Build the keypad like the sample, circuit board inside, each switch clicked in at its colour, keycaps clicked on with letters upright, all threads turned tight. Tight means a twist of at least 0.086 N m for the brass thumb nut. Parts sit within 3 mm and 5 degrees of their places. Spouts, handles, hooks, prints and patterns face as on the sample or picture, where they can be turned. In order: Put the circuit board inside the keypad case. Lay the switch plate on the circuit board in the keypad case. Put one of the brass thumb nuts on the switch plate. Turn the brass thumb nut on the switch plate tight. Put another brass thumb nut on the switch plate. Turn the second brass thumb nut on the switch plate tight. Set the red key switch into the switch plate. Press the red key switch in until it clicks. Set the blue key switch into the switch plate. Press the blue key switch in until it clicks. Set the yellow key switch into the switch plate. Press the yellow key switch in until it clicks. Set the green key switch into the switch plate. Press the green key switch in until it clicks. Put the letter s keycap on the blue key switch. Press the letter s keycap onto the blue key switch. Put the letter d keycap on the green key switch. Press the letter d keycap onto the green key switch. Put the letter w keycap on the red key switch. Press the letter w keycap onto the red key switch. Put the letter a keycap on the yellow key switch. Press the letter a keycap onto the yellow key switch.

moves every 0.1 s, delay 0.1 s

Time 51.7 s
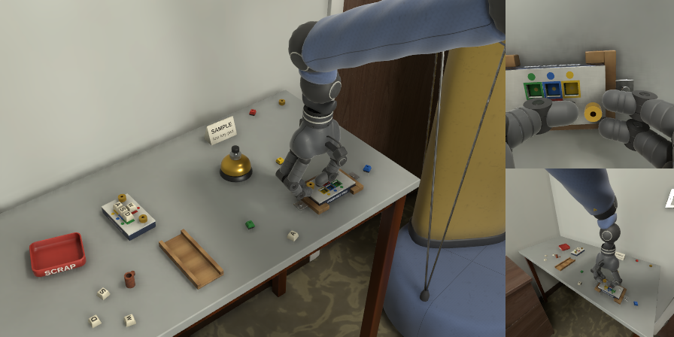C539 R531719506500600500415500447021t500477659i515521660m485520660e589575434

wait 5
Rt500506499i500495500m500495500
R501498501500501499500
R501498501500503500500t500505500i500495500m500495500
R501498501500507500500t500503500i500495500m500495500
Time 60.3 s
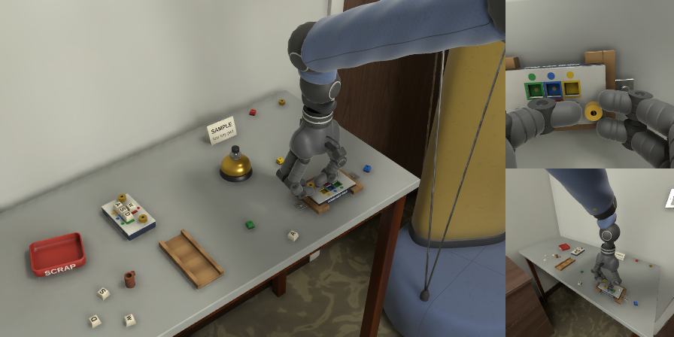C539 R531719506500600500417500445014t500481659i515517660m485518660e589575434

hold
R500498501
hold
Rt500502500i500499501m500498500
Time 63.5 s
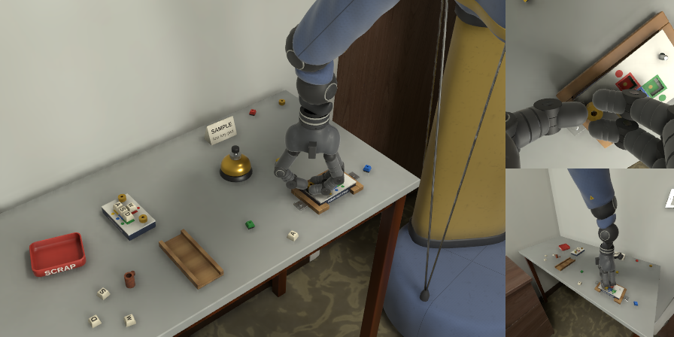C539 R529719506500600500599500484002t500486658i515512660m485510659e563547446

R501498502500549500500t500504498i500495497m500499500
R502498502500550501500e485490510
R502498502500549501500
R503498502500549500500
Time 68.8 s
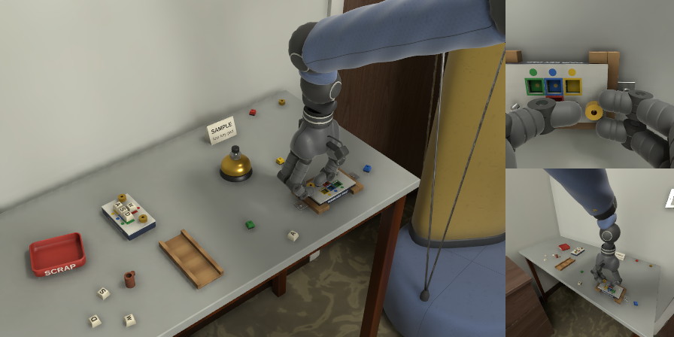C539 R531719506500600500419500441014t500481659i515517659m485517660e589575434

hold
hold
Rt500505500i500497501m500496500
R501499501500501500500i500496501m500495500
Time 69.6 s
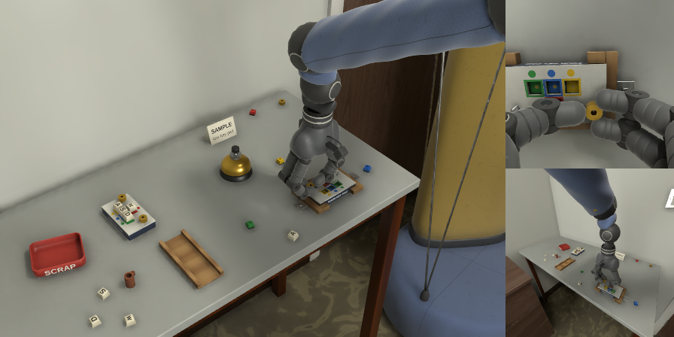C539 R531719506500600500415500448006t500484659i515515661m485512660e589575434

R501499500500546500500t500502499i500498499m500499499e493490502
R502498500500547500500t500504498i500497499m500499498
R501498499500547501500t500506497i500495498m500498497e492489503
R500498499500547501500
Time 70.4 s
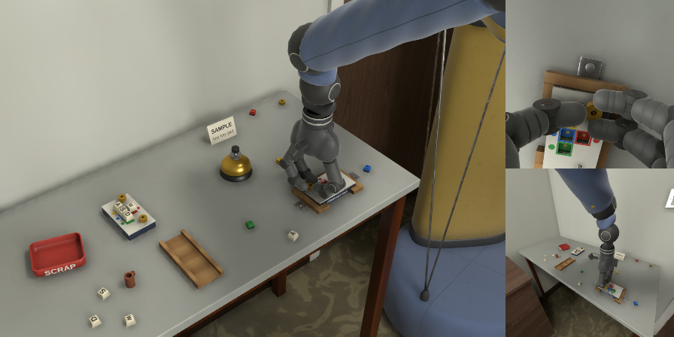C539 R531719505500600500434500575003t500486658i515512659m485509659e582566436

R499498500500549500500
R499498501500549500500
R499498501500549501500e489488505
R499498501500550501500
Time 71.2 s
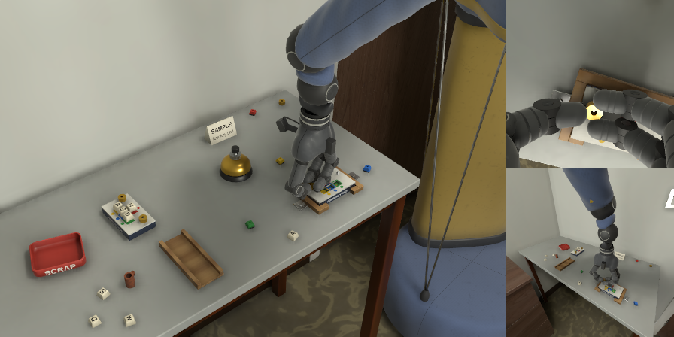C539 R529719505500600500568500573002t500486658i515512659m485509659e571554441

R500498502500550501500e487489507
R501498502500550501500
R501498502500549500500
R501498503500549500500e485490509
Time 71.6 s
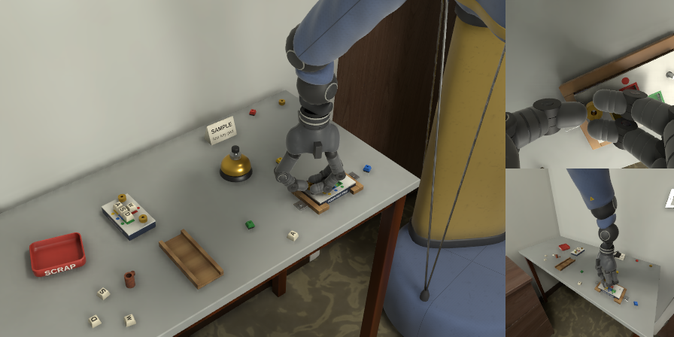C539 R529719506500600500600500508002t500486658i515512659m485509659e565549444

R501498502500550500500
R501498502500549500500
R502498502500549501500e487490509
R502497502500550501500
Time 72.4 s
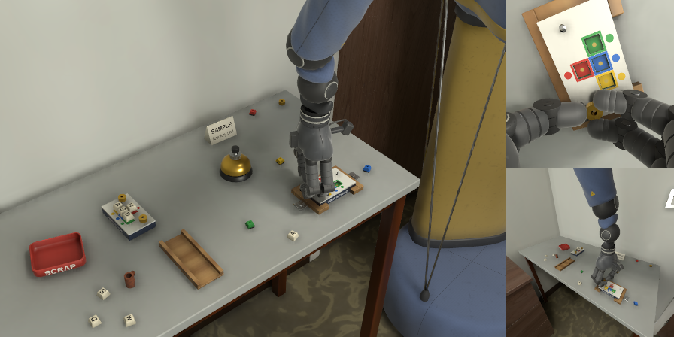C539 R530719506500600500518500402002t500486658i515512659m485509659e554540453

R502498501500549500500
R502498501500544501500e488493510
R502498500500535501500
R502498500500521500500
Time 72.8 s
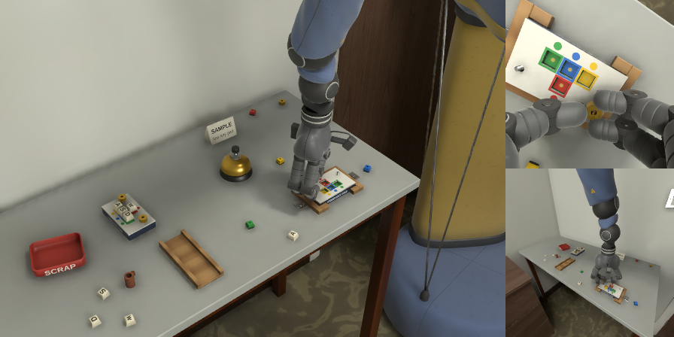C539 R530719506500600500452500412002t500486658i515512659m485509659e548536457

hold
Ri500497499
Rt500503499m500499500
hold
Rt500501499i500499499m500501500
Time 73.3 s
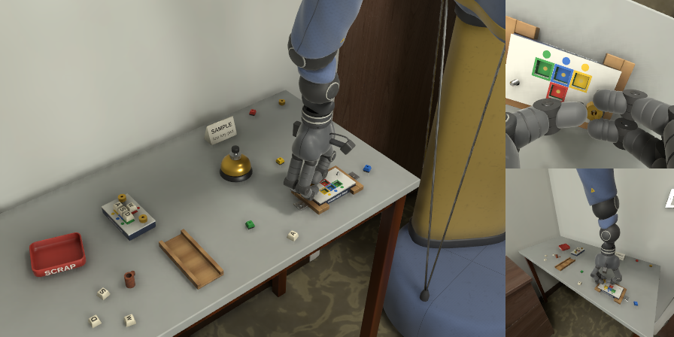C539 R530719506500600500442500419002t500486658i515512660m485509659e547535459

R501498501500499500500t500498500i500502500m500505501
R501498501500498500500t500496500i500505500m500508501
R500498501500494500500t500496500m500508501
R500498501500479500500t500497500i500504500m500506500
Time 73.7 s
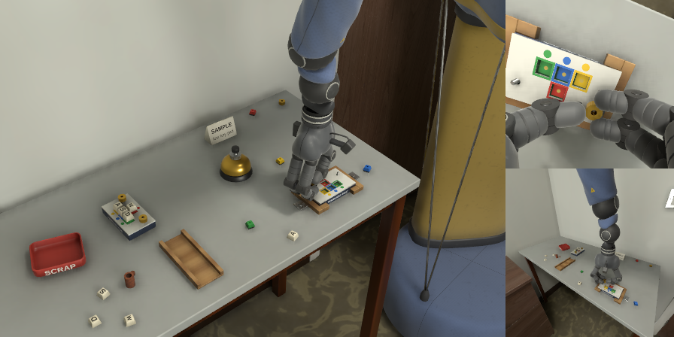C539 R531719506500600500443500418007t500484659i515514660m485513660e547535458

R500499502500461500500m500503500
R500499502500452500500i500501500m500501500e510511490
R500498500500451500500
R499498501500451499500m500499500
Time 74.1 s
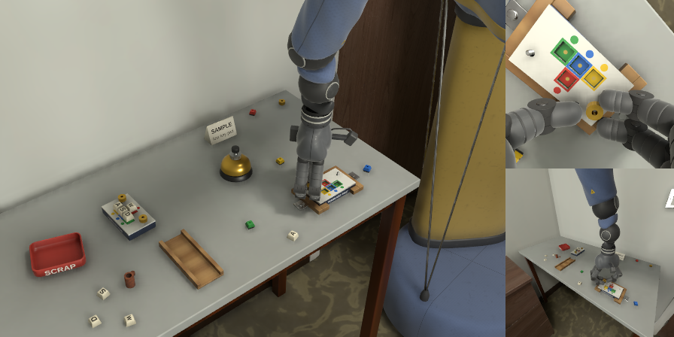C539 R530719507500600500488500401015t500481658i515518660m485518660e551537455

R499499501500450499500
R499499500499450500500
R500499500499451500500e510512491
R500499500500451500500
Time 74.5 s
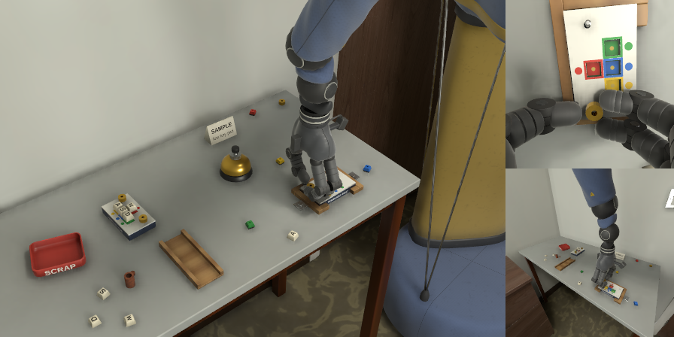C539 R529719506500600500559500419014t500481658i515518660m485517660e557542450

R500499500500451500500
R500498499500451500500e511511492
R500498499500450500500
R501499500500450499500
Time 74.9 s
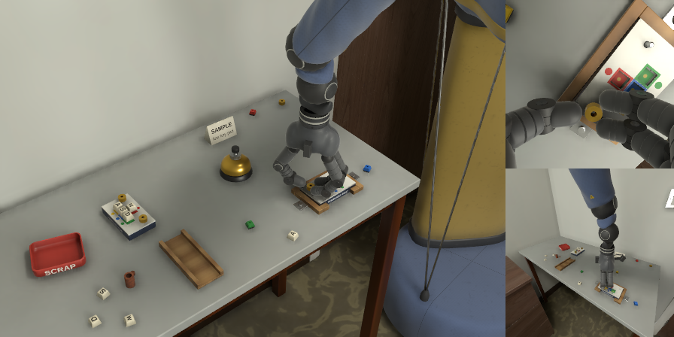C539 R529719506500600500598500479014t500481659i515518660m485517660e563546446

R501499500500451500500
R501499500500451500500e513515492
R502499500500451500500
R502499500499451499500
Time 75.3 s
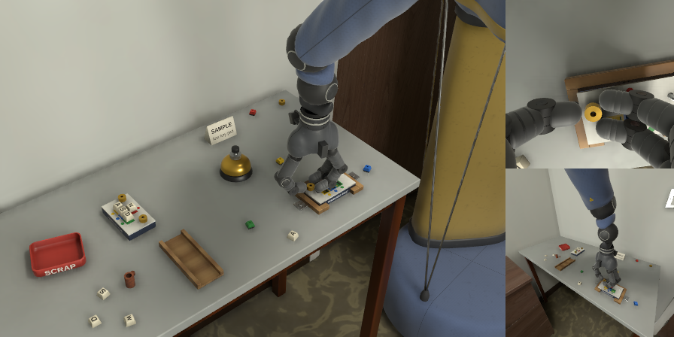C539 R529719505500600501586500550014t500481659i515518660m485517660e569552442

R502498500499450499500e509513494
R501498500500450500500
R502499501500451500500e513514493
R503499501500451500500
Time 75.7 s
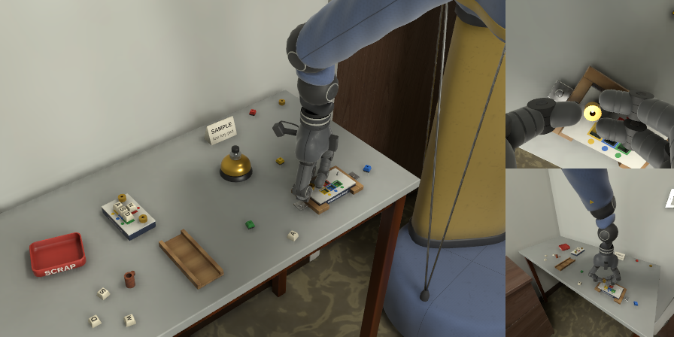C539 R530719505500600500530500596014t500481659i515518660m485517660e575557439

R503499501500451499500e508514496
R502499501500451499500
R501498502499451500500
R502498503499450500500e507515497
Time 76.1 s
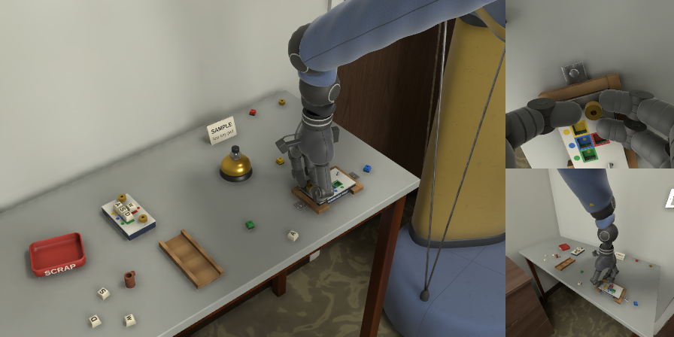C539 R530719505500600501458500591014t500481659i515518660m485517660e580563437

R502499502500450500500
R502499502500451500500e508515497
R501498502500452499500
R501499502500453499500e505511498
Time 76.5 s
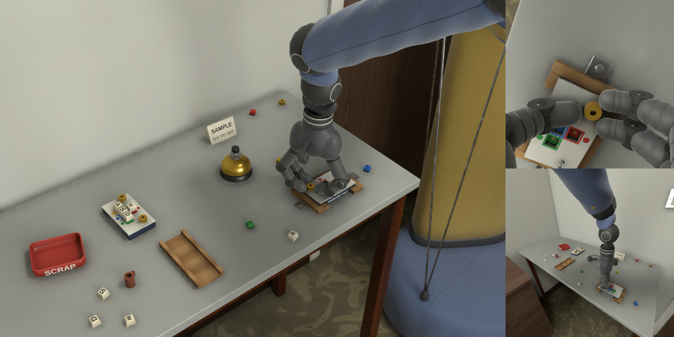C539 R531719505499600500408499539014t500481659i515518660m485517660e585568435

R501499503500453500500
R501499503500453500500
R500499502500458500500
R500498502500466499500e500509499
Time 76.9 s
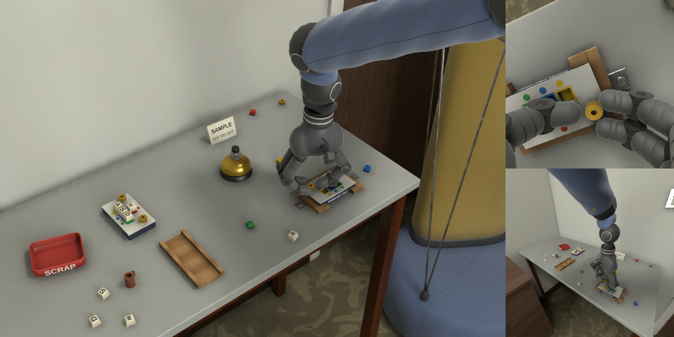C539 R531719506500600500405500470014t500481659i515518660m485517660e589574434

R500498502499479499500
R500499501
hold
hold
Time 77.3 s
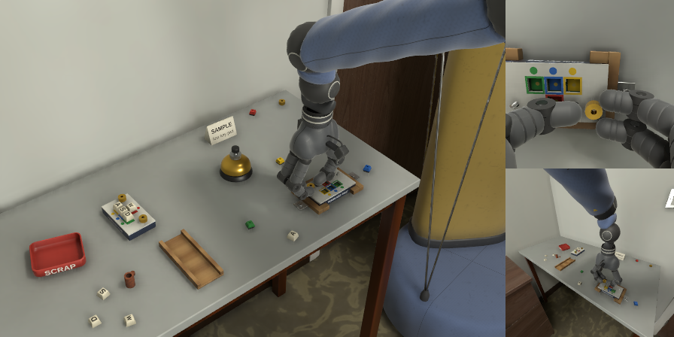C539 R531719506500600500420500440014t500481659i515518660m485517660e588576434

Rt500503500i500497500m500497500
R501498501500501500500t500505500i500495500m500495500
R501498501500503500500
R501499501500507501500t500504500i500495500m500495500
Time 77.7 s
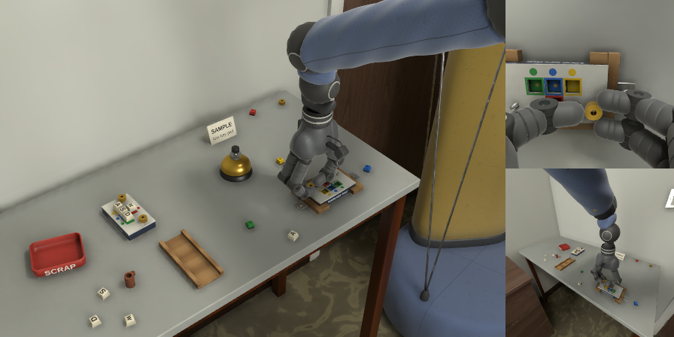C539 R531719506500600500419500441008t500484659i515515660m485514660e588576434

R501499501500522501500t500499500i500500501m500495500
R501499500500538500500i500501500m500495500e493491502
R501499500500546500500t500501499i500499499m500500499
R501498500500548500500t500503498i500497498m500499498
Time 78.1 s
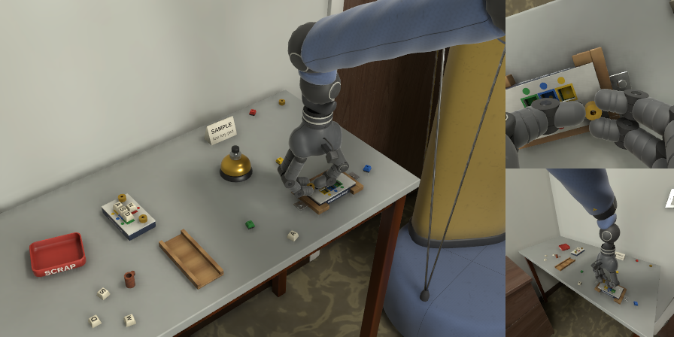C539 R531719506500600500403500477006t500484659i515514660m485510660e587574435

R501497499500547501500t500505497i500496498m500499498e494489502
R500498500500547501500
R500498500500548500500t500505498i500496499m500497499e490489503
R500499500500548500500e488487504
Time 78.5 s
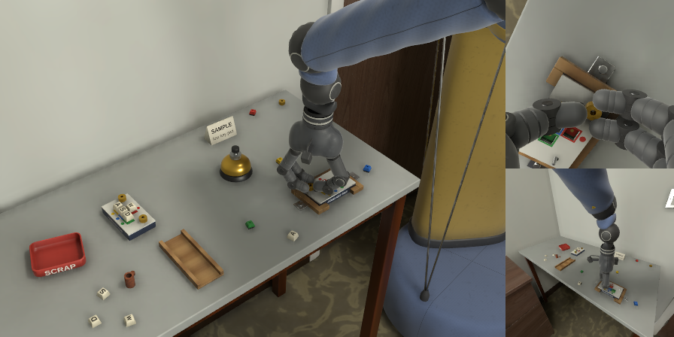C539 R531719505500600500411500546003t500486657i515512659m485510659e584568435

R500499500500549501500
R500499500500549501500
R499499500500549500500e489489504
R499499501500550500500
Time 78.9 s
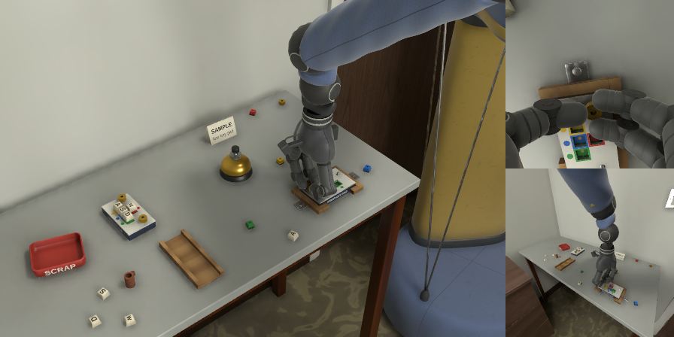C539 R530719505500600500464500593002t500487658i515512660m485510659e580563437

R499499501500550501500
R500499501500549501500e489489505
R500499501500549500500
R500499502500549500500
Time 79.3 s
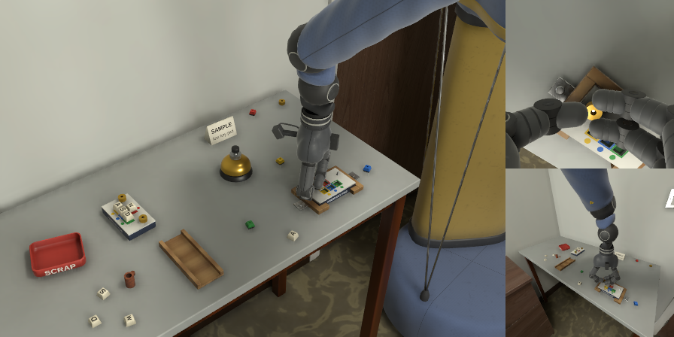C539 R530719505500600500537500593002t500487658i515511660m485510659e575557439

R499499502500549501500e485490508
R500499502500550501500
R500498502500550500500i500497498m500496498
R501499502500549500500
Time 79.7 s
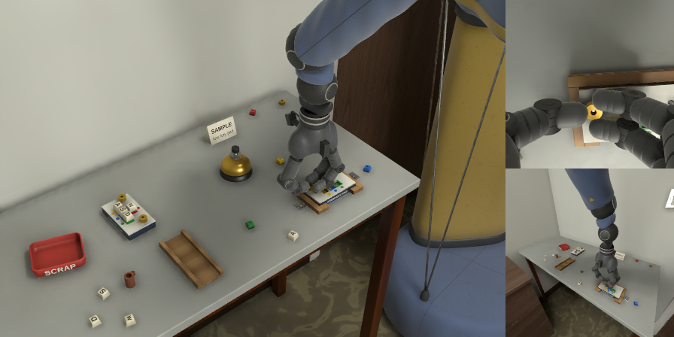C539 R529719505500600500590500544002t500487658i515511660m485510659e569551443

R501499502500549501500e485491509
R501498502500550501500
R501499502500550500500
R501499502500549500500
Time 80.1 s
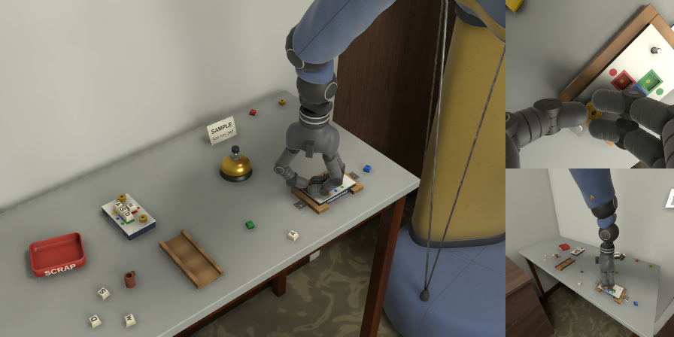C539 R529719506500600500596500472002t500487658i515511659m485510659e563546446

R502499502500549500500e486492509
R502498502500549501500
R502498502500550501500e485490511
R502499501500550500500
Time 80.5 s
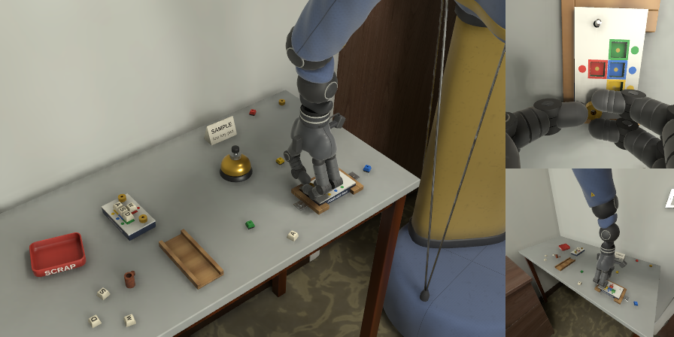C539 R529719506500600500552500415001t500486658i515511659m485510659e557542450

R502499501500549500500
R502498502500549500500
R502498501500549500500e485492511
R502499501500543500500
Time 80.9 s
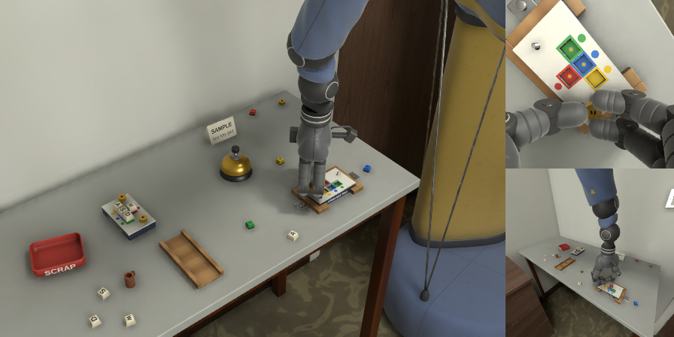C539 R530719506500600500481500402001t500487658i515511659m485510659e551538455

R502499500500535501500
R501498500500521501500
R501498501500508500500
Ri500498499m500498499
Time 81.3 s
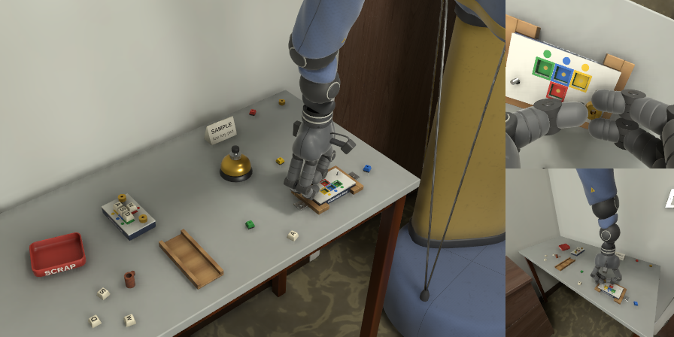C539 R530719506500600500442500418001t500486658i515511659m485510659e548535458

Rt500503499
Ri500498500
Rt500501499i500500499m500501500
R501499501500499500500t500497500i500504500m500505500
R500499501500497500500t500494501i500507501m500508501
R500499501500495500500t500493501i500507501m500508501
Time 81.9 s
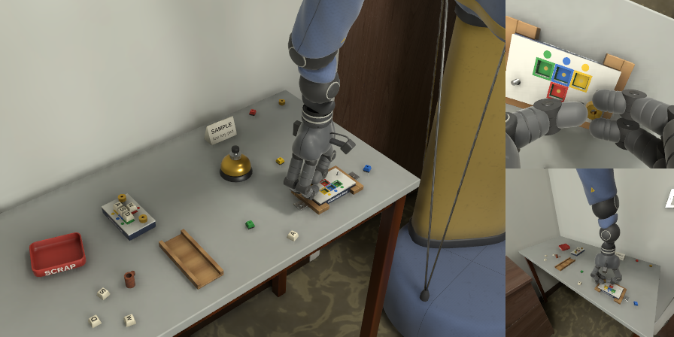C539 R531719506500600500442500418004t500486658i515512659m485511659e548535458

R497498501500490500500i500506501e497501502
R493496501500484500500t500498500i500503500
R494496500499472500500i500501500
R498498499499461500500
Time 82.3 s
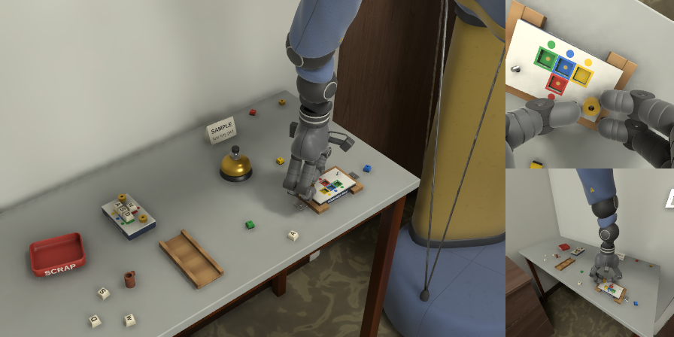C539 R529718506500600500455500411017t500479659i515519660m485519660e548535458

R500499498500456500500
R501498497500454500500
R502499498500454500500
R502499498500454500500e512511490
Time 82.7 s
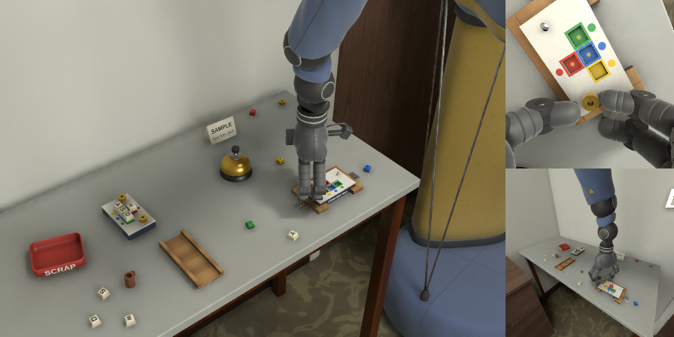C539 R528718505500600500516500401017t500479659i515520660m485519660e554538453

R502499499500454500500
R502498499500454499500
R503499499500454499500
R503499499500455500500
